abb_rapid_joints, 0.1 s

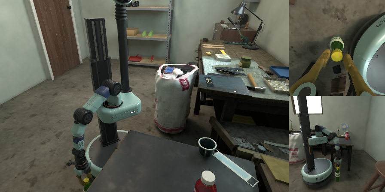R joints 67 103 66 1 12 82, 169 -251 231, 0 1 -100, -50 87 1, 39. Torso joints 364. Camera 918 -297 1167, -75 45 -49, 51 86 0
MoveAbsJ [66.6,102.6,66.1,0.9,11.6,82.5], vmax, fine, tool0;
g_MoveTo 38.7;
Set_torso [363.9];

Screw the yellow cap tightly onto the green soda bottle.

MoveAbsJ [66.7,102.7,66.0,1.1,11.7,82.2], vmax, fine, tool0;
g_MoveTo 45.0;
